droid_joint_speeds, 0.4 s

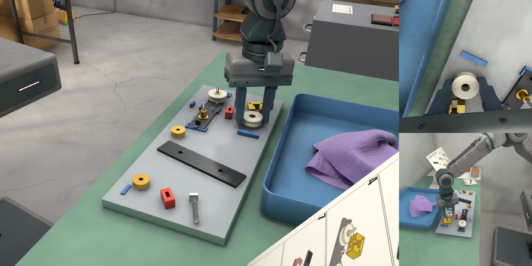R joints -12 54 24 74 -23 56 -90, 626 269 35, 0 0 -100, -77 -64 0, 38. Torso joints 481. Camera 844 -314 394, -41 73 -55, 86 51 3

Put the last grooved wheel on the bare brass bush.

[0.10, -0.37, 0.05, 0.50, 0.05, -0.12, 0.06, 0.74, 0.000]
